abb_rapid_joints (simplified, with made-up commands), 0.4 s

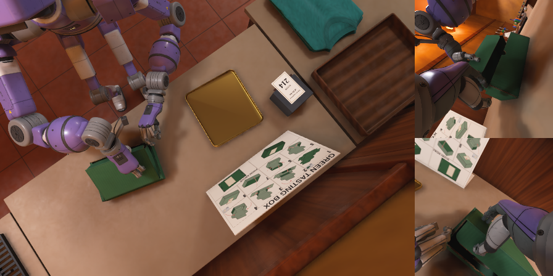R joints 95 12 -57 93 35 -96 51, 573 34 144, -10 1 -100, 98 16 -10, 65, tips 15 6 124, 24 87 125, 7 87 125, -10 40 66. L joints 27 34 -19 123 16 -20 -19, 519 120 80, 81 -6 -59, -38 71 -59, 27, tips 16 -26 124, 24 -68 125, 7 -68 125, -10 -40 66. Torso joints 334. Base. Camera 747 243 1179, -14 6 -99, 38 92 0
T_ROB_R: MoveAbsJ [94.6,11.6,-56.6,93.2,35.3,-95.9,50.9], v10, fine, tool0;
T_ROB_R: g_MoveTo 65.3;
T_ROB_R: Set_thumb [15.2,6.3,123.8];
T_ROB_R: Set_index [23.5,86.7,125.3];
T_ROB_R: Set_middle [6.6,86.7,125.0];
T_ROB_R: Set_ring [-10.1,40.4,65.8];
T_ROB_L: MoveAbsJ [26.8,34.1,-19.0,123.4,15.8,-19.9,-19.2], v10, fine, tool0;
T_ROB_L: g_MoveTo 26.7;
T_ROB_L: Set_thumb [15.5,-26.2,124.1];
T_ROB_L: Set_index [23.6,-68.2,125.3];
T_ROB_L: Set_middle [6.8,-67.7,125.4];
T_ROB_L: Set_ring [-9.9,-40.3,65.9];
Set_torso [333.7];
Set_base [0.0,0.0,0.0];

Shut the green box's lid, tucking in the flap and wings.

T_ROB_R: MoveAbsJ [93.2,12.9,-57.8,95.9,32.3,-94.4,52.0], v30, fine, tool0;
T_ROB_R: g_MoveTo 49.2;
T_ROB_R: Set_thumb [14.3,15.3,124.8];
T_ROB_R: Set_index [23.5,86.4,125.5];
T_ROB_R: Set_middle [6.6,85.7,126.0];
T_ROB_R: Set_ring [-10.1,40.4,65.9];
T_ROB_L: MoveAbsJ [27.2,34.2,-19.6,122.8,15.7,-20.4,-19.5], v20, fine, tool0;
T_ROB_L: g_MoveTo 23.7;
T_ROB_L: Set_thumb [15.3,-25.5,124.0];
T_ROB_L: Set_index [23.7,-61.7,124.2];
T_ROB_L: Set_middle [6.8,-67.7,125.3];
T_ROB_L: Set_ring [-9.8,-40.2,65.4];
Set_base [0.0,-0.1,0.0];
